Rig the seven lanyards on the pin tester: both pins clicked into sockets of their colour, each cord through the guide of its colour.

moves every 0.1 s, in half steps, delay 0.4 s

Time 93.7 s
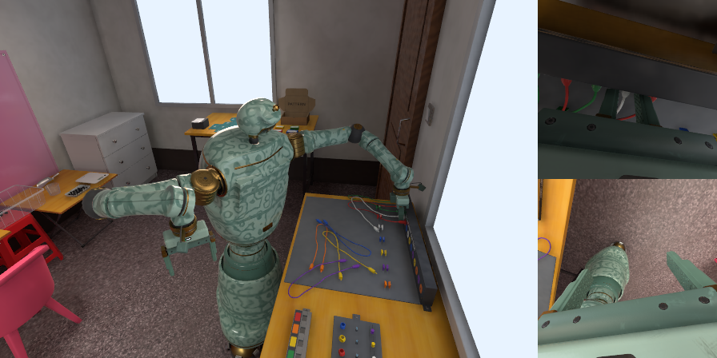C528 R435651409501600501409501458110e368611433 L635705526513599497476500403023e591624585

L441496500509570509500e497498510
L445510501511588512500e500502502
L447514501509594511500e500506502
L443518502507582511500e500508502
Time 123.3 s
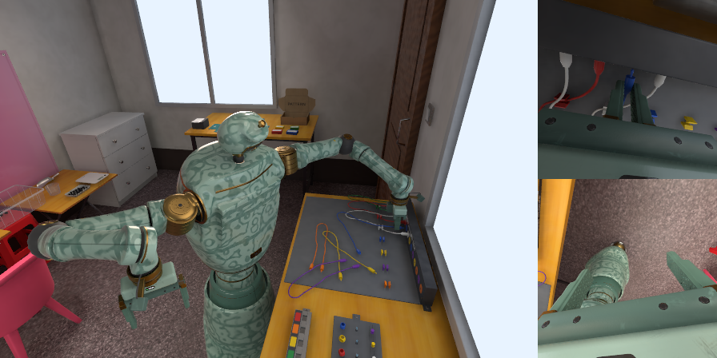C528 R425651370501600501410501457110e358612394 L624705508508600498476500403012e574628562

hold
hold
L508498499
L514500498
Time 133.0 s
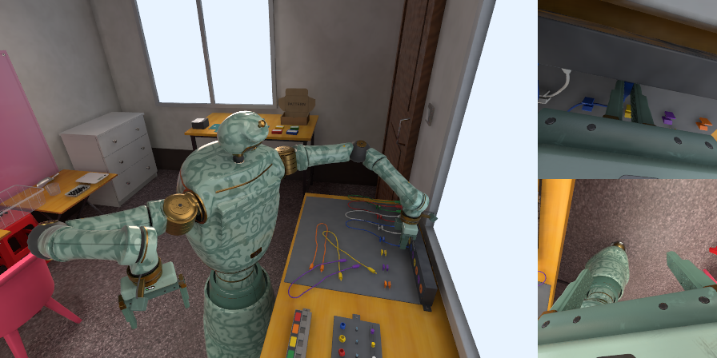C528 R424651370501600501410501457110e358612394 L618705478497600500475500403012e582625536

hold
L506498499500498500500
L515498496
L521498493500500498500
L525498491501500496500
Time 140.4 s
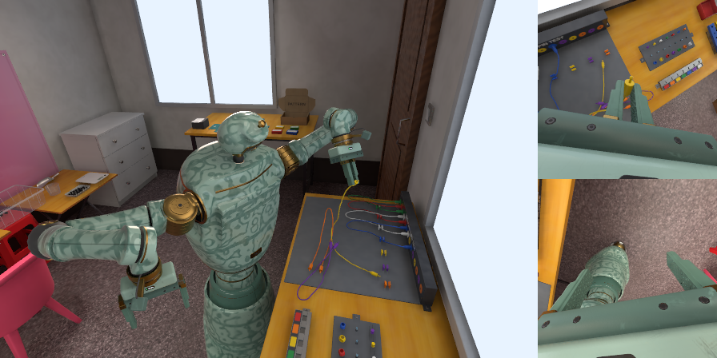C528 R424651370501600501410501457110e358612394 L560618466523582447422483440012e571600557

L511324522445476517500e495468479
L509348521450480511500e497472475
L507382521459484507500e499478478
L509424521470486496500
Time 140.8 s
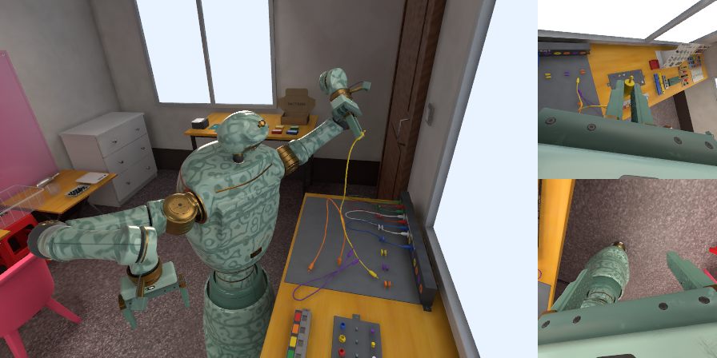C528 R424651370501600501410501457110e358612394 L562579471529560426441450436012e569598559

L513468520484486486500
L526514518501480476500
L540552515518472470500
L551576513529468468500
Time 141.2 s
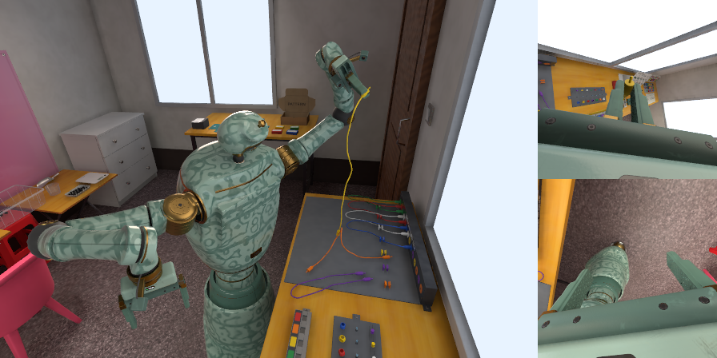C528 R424651370501600501410501457110e358612394 L564550475536536414453427450012e568591554

L551584511533468468500
L543580510530472474500
L533566510525478481500
L519544511515488490500
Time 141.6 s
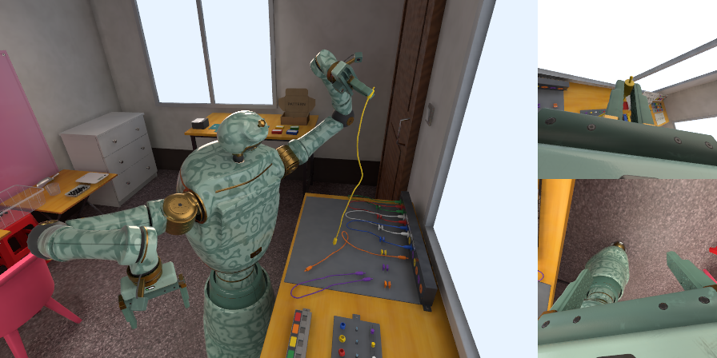C528 R424651370501600501410501457110e358611394 L570555479556531423450439439012e568594557

L507528511508494499500
L501518508505498505500
L501512506505500507500
L503512506507500509500
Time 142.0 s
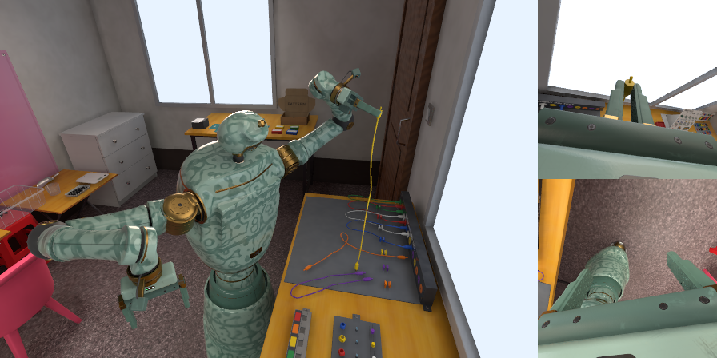C528 R424651370501600501410501457110e358611394 L579571481575533442454462420012e569599560

L503512508507500511500
L501514508507502511500
L502520512507502511500
L504536527510500513500
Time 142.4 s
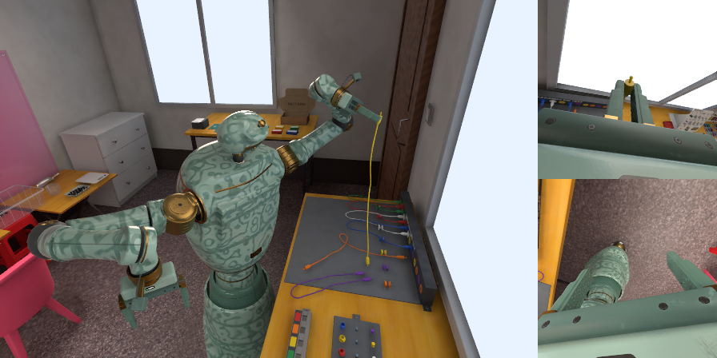C528 R424651370501600501410501457110e358611394 L580575483574537445456464417012e569600561

L506552547514500518500
L508574574517500522500
L511596596519500527500
L511616610522500529500
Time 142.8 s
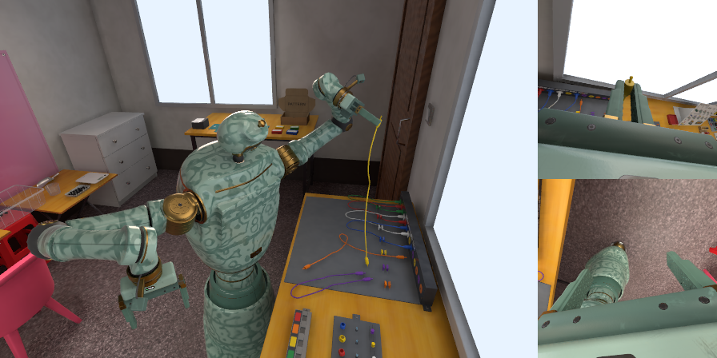C528 R424651370501600501410501457110e358611394 L581579485570546446459465416012e569601562

L511628616526500532500
Re500502500 L508634608526500534500e430588569
L507636596526498534500e414566573
L504632573526498530500e418540558
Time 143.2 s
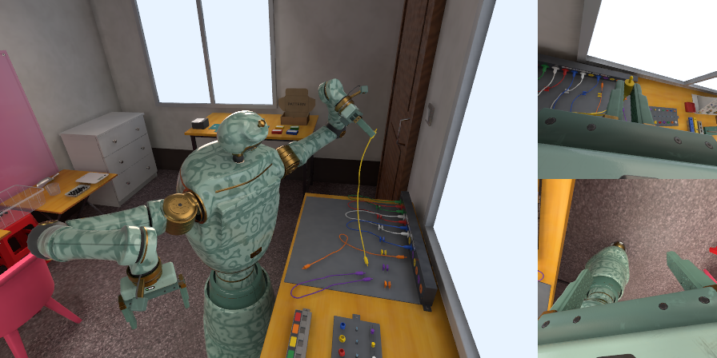C528 R424651370501600501410501457110e358611394 L583597502561564453464469412012e565613573

L504626543524500529500
L512626498522500529500
L528626459522500529500
Re500502500 L544626429522500529500e573474455
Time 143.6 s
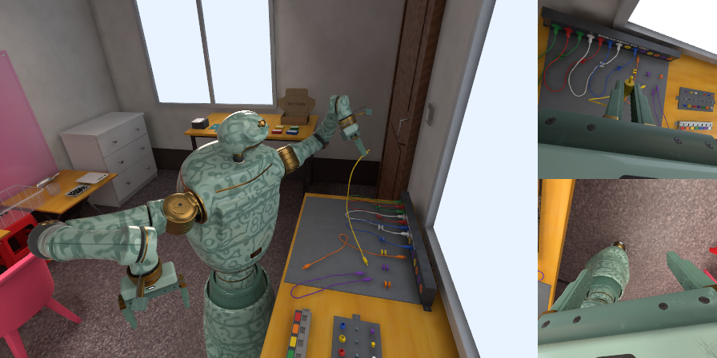C528 R425651370501600501410501457110e358611394 L585626524543584467471478407012e550632589

L557628405520500529500
L569626392519500525500
L575624391519500523500
L574616401515500520500
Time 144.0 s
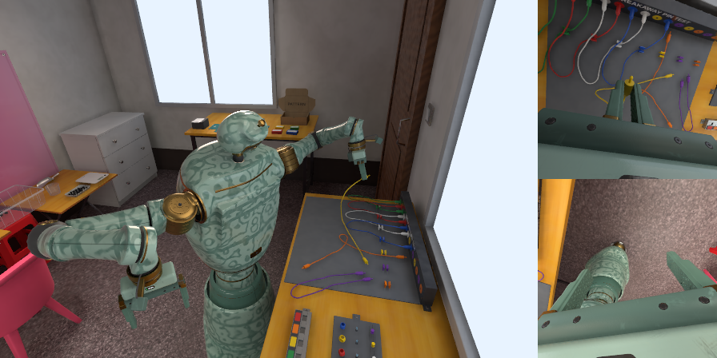C528 R424651370501600501410501457110e358611394 L589654521522596482474488404012e545633591

L572604417510500515500
L564588444505500511500
L555576467503500508500
L543560480501500506500
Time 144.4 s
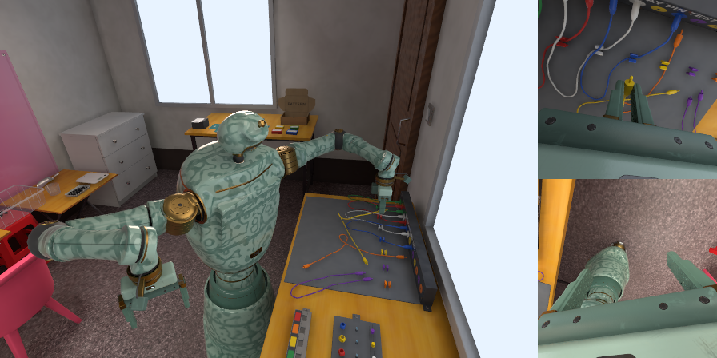C528 R425651370501600501410501457110e358612394 L604682500501600498476498403012e568625570

L534546484499500504500
L521524491
hold
hold
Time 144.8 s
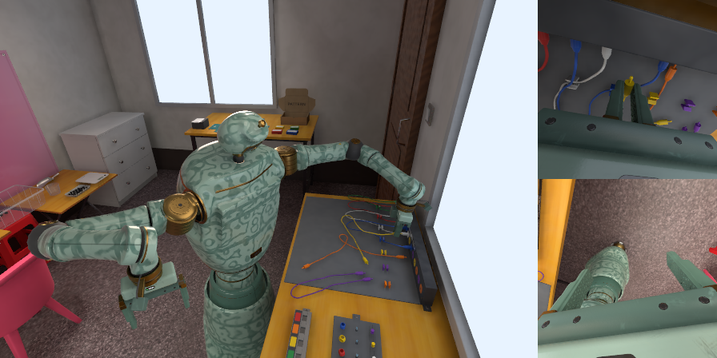C528 R425651370501600501410501457110e358612394 L617701490491600503476500403012e580628548

hold
hold
hold
L500498498
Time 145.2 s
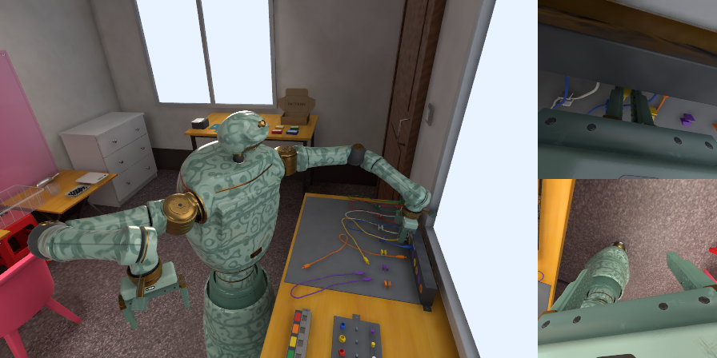C528 R424651370501600501410501457110e358612394 L620706488490599502476500403012e581631541

hold
L500498498
hold
hold
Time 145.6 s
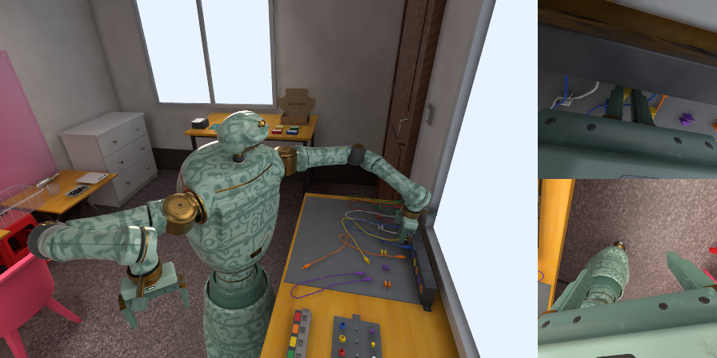C528 R424651370501600501410501457110e358612394 L620706488490599502476499403012e581631541

hold
hold
hold
hold
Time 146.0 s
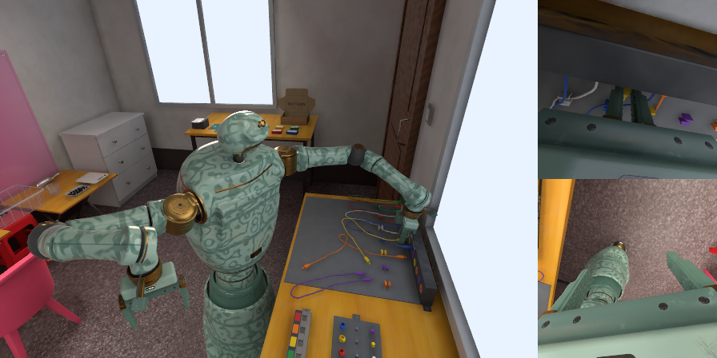C528 R425651370501600501410501457110e358612394 L620705488490599502476499403012e581631541

L500498502503500508500
L502498502506502517500
L504500501504502513500
L506500499
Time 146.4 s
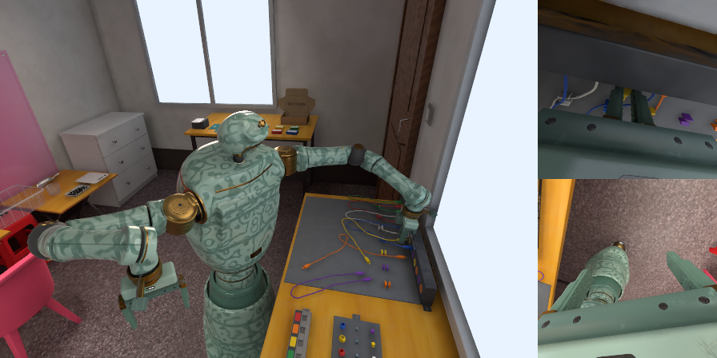C528 R424651370501600501410501457110e358612394 L620705488490599502476499403012e581631541

L508498499
L510498497500500500500
L512498498
L510500497
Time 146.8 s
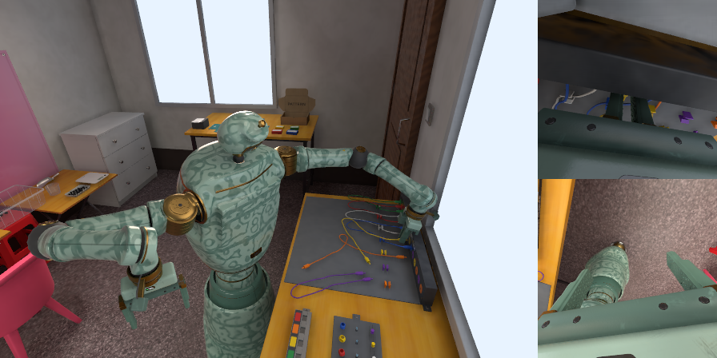C528 R425651370501600501410501457110e358612394 L621706488482598505475500403012e582632536

L513498496
L515496496499500496500
L513496496
L512496498
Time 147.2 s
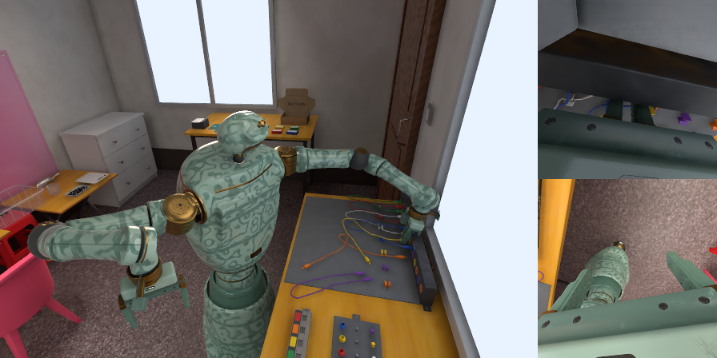C528 R424651370501600501410501457110e358612394 L623706487481598505475500403012e582633534

hold
hold
L504496501500500500500
L498498502500500500510
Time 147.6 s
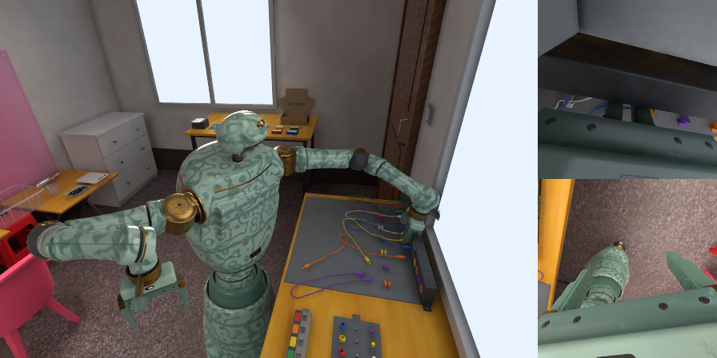C528 R424651370501600501410501457110e358612394 L623706487483598505475500403012e582633533

L496498501500500500507
Le503490496
hold
L498498502
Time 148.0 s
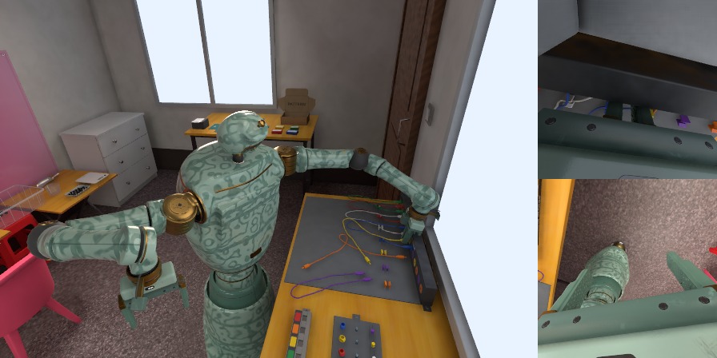C528 R424651370501600501410501457110e358612394 L623706487483598505475500403012e582633533

L487500504497500492500
L477502507494500481500
L471502508493500477500
L475502507495500479500
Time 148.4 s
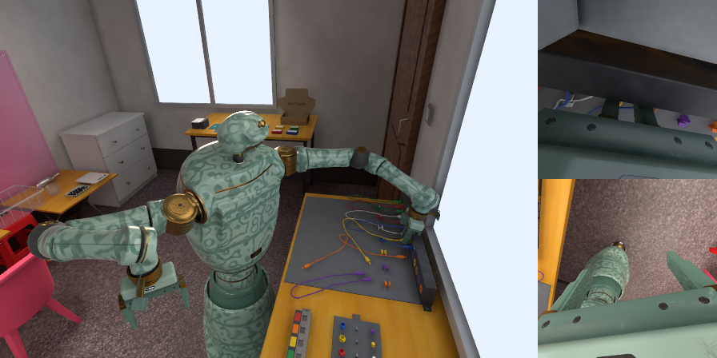C528 R424651370501600501410501457110e358612394 L623706487483598505475500403019e583631534

L485500504496500487500
hold
L498500500500500500500
L500500500500500500481
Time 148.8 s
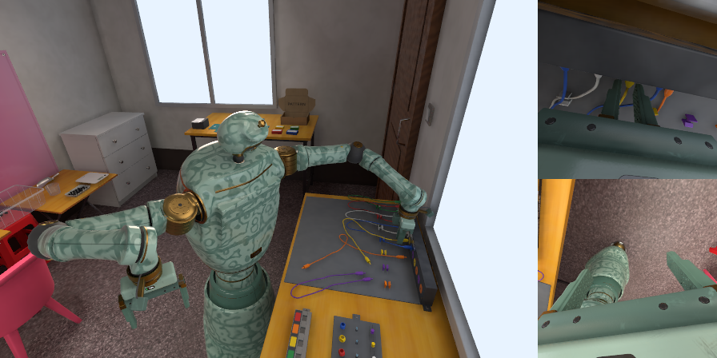C528 R424651370501600501410501457110e358612394 L618706489496600501475500403019e581630543

hold
hold
hold
hold
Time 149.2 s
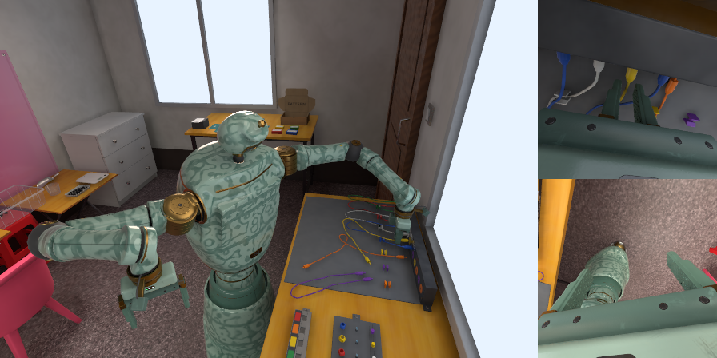C528 R424651370501600501410501457110e358612394 L617706489500600500475500403019e580629548

L500496500
L504494501
L510494497
L515494496
L517496494
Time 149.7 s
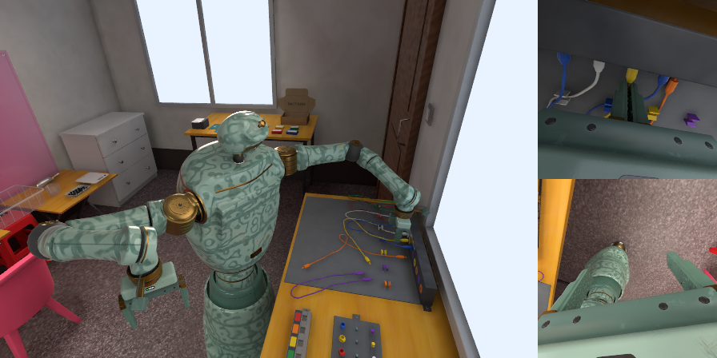C528 R424651370501600501410501457110e358612394 L617706489500600500475500403003e580629548

L519496492
L519498494
hold
hold
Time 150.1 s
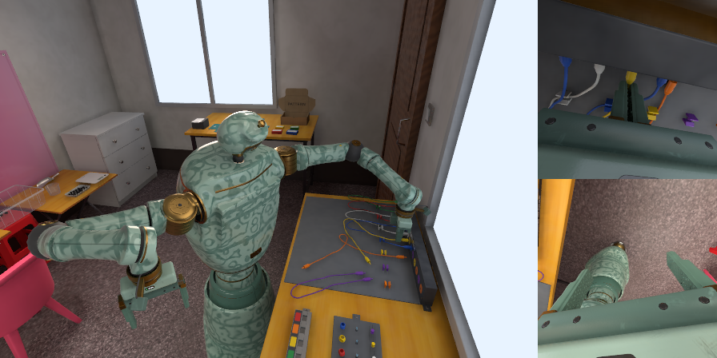C528 R424651370501600501410501457110e358612394 L618706489499600500475500403003e580629546

hold
L502498500500500498500
L494498503500500500500
L494498503500500500500
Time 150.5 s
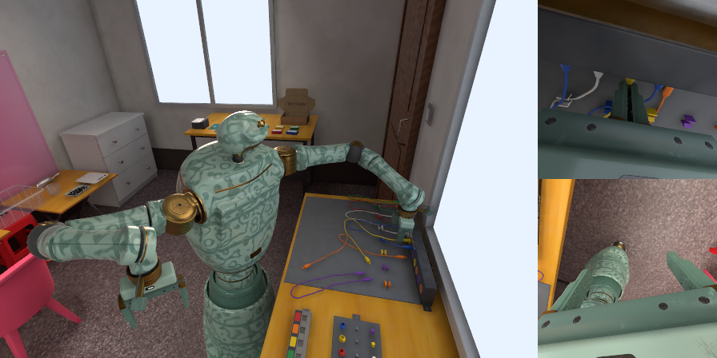C528 R424651370501600501410501457110e358612394 L620705488498600501475500403003e580630545

hold
hold
L498498500500500500520
hold
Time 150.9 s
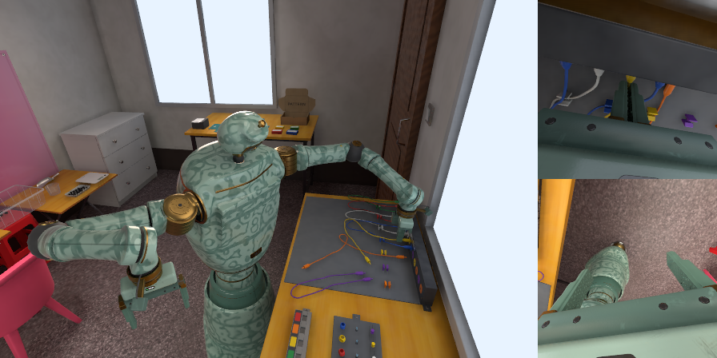C528 R425651370501600501410501457110e358612394 L619705488498600501475500403003e580629546

hold
hold
L500494500
L498482502
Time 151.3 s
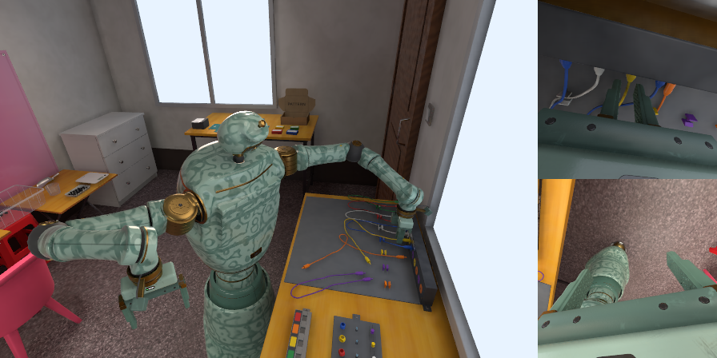C528 R425651370501600501410501457110e358612394 L619705488499600501475500403023e580629546

L487466494500506500503
L464452483500518500500
L447458473500536500500
L436480467498558500500
L428502462498578502500
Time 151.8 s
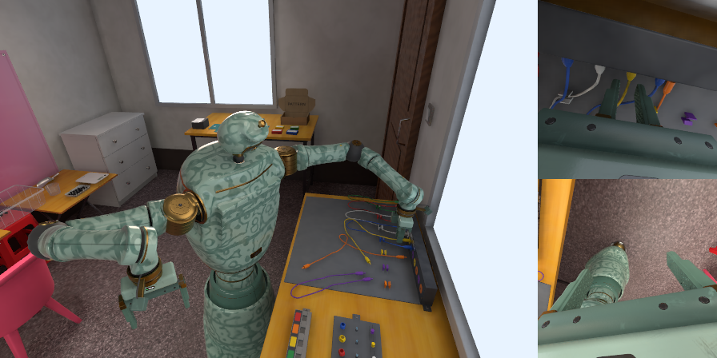C528 R425651370501600501410501457110e358612394 L619704489499600501475500403023e580629547

L423512459498592502500
L421514459498590500500
L420518461498574500500
L428518464500552500500e508504471
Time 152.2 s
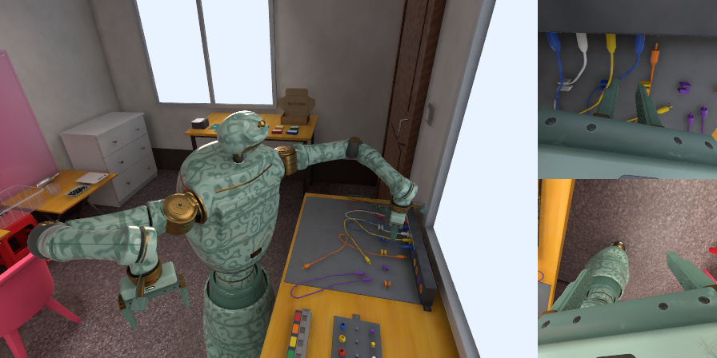C528 R424651370501600501410501457110e358612394 L608696483500600501451500413026e579627548

L436520467500532500500e506504469
L453514476500518500500e505504476
L477506491
hold
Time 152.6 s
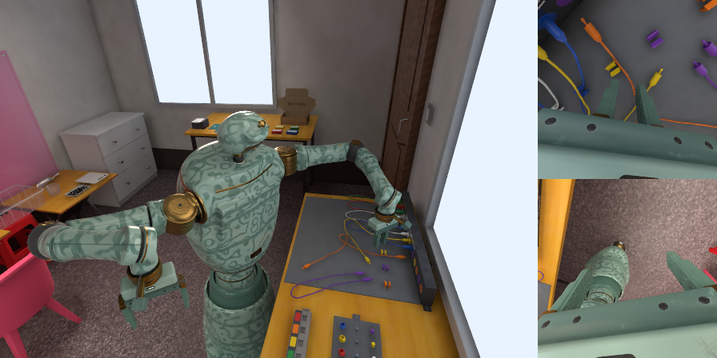C528 R424651370501600501410501457110e358612394 L592699474500600500409500459026e580629545

hold
hold
L500500500
hold
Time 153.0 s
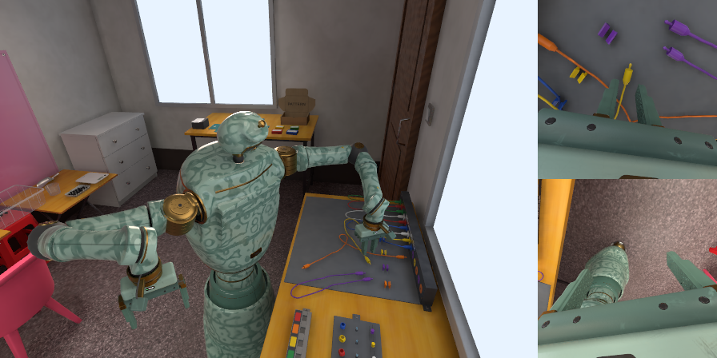C528 R424651370501600501410501457110e358612394 L582703469501600500403501475026e582630540

L500502500
hold
hold
hold
L499524504500502500500
